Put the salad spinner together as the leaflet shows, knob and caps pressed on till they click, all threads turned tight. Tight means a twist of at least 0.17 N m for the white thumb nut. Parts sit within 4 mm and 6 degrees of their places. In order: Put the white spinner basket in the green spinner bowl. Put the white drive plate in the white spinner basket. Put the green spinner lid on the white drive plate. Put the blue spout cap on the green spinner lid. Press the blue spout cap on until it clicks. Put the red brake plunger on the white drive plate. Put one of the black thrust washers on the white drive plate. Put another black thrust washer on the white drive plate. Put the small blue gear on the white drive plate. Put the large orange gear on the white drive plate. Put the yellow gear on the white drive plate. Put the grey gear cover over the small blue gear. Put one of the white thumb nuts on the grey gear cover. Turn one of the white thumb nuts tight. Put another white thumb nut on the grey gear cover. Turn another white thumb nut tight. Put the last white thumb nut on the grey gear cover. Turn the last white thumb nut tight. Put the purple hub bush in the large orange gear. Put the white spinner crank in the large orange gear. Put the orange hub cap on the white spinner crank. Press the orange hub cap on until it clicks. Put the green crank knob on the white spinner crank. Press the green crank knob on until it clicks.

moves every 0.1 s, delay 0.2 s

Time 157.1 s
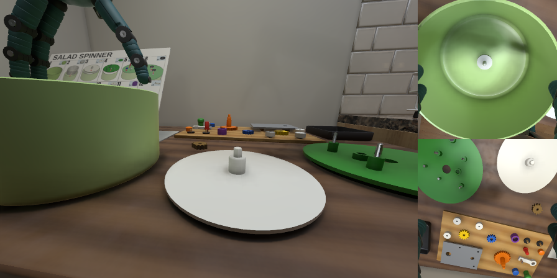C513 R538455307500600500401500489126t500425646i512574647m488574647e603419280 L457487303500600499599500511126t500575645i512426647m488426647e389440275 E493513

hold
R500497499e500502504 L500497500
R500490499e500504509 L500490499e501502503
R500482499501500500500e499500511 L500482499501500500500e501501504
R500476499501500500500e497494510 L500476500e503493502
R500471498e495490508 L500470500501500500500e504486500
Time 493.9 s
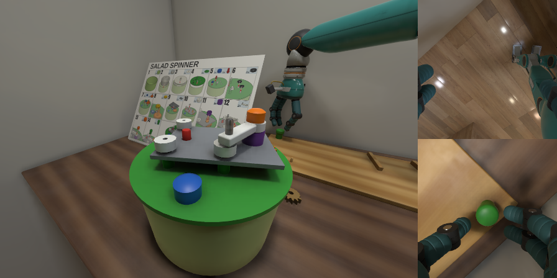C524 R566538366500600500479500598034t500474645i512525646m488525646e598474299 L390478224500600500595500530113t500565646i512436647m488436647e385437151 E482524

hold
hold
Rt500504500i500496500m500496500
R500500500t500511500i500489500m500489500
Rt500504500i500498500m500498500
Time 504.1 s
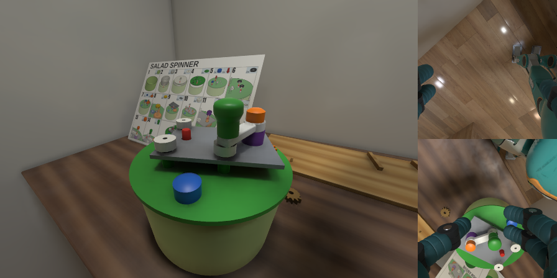C524 R518482263500600500411499454034t500474645i512525646m488525646e581438300 L390478224500600501595500530113t500565646i512436647m488436647e385437151 E482524

done
